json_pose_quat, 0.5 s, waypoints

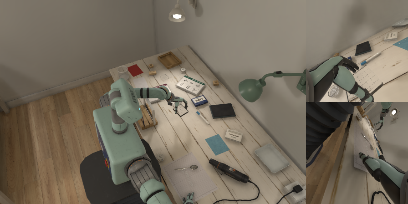R 254 -294 -11, 19 -11 -97, 53 85 0, 25, tips 47 87 63, 22 121 81, 3 129 86. L 504 297 81, 9 -34 -94, -99 -12 -5, 67, tips 13 8 104, 18 -71 105, 4 -71 106. Base. Camera -72 -748 1462, 23 64 -74, 92 -40 -6
{"right": {"position": [0.254, -0.294, -0.011], "rotation": [0.109, 0.272, 0.956, -0.029], "gripper": 0.025, "thumb": [0.047, 0.087, 0.063], "index": [0.022, 0.121, 0.081], "middle": [0.003, 0.129, 0.086]}, "left": {"position": [0.504, 0.297, 0.081], "rotation": [0.096, 0.732, -0.658, 0.148], "gripper": 0.067, "thumb": [0.013, 0.008, 0.104], "index": [0.018, -0.071, 0.105], "middle": [0.004, -0.071, 0.106]}, "base": [0.000, 0.000, 0.000]}

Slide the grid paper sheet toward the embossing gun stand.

{"right": {"position": [0.252, -0.297, -0.014], "rotation": [0.104, 0.272, 0.956, -0.045], "gripper": 0.010, "index": [0.023, 0.116, 0.087], "middle": [0.007, 0.117, 0.097]}, "left": {"position": [0.500, 0.286, 0.081], "rotation": [0.096, 0.733, -0.656, 0.148], "gripper": 0.051, "thumb": [0.013, -0.001, 0.106], "index": [0.017, -0.066, 0.105], "middle": [0.003, -0.067, 0.105]}}
